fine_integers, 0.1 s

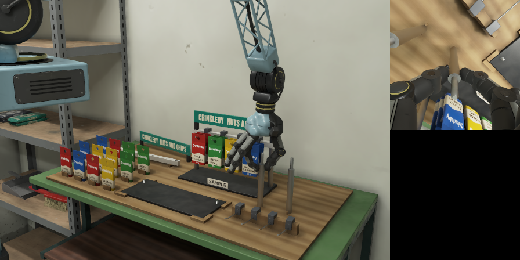R 754 -88 157, -2 1 -100, -85 53 2, 13, tips 0 -20 175, 30 105 172, 0 16 177, -30 105 172. Camera -186 -925 614, 60 75 -26, 78 -62 0
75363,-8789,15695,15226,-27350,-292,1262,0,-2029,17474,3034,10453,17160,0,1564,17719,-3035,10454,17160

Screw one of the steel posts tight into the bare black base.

74945,-8348,17971,15289,-27325,-281,0,0,-371,16776,3034,9771,17481,0,-1070,16438,-3034,9771,17480
